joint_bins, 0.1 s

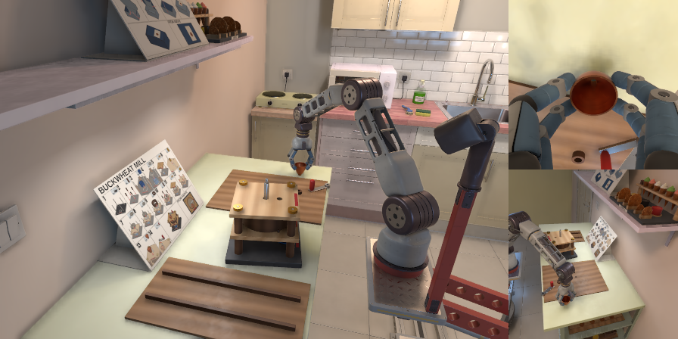R joints 50 38 84 0 58 112, 711 -486 52, 0 0 -100, -95 -31 0, 41, tips 18 -28 147, 18 29 147, -18 29 147, -18 -28 147. Torso joints 338. Base. Camera 552 1035 746, 22 -88 -43, -97 -25 1

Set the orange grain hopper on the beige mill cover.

128 128 128 128 128 128 48 128 131 127 128 125 126 128 125 126 128 131 127 128 128 128 128
